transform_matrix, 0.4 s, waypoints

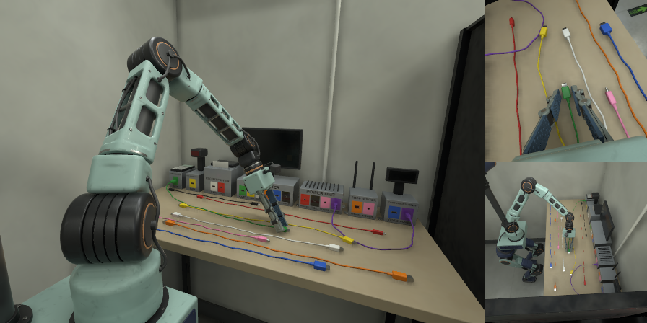R 490 -160 25, -4 -50 -87, -100 8 0, 28. Base. Camera -218 -316 363, 91 37 -19, 38 -92 2
matrix: -0.069 -0.997 -0.039 0.490 -0.863 0.079 -0.498 -0.160 0.500 -0.001 -0.866 0.025; gripper: 0.028
base: 0.000 0.000 0.000

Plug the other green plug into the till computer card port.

matrix: -0.069 -0.997 -0.040 0.490 -0.863 0.079 -0.498 -0.160 0.500 0.000 -0.866 0.023; gripper: 0.000
